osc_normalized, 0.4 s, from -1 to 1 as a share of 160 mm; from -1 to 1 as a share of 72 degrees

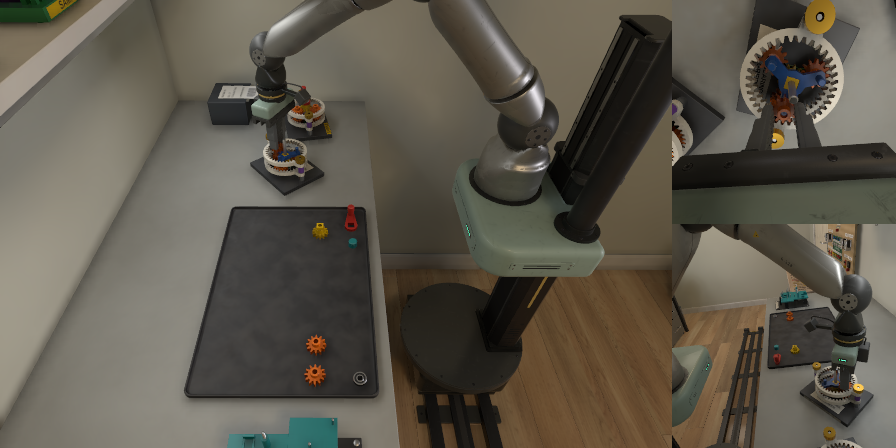R 584 -113 78, 0 0 -100, 46 89 0, 22. Base. Camera 441 762 662, 0 -71 -71, -100 0 1

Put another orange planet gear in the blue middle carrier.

[0.000, 0.000, 0.087, 0.000, 0.000, 0.000, 0.60, 0.000, 0.000, 0.000]
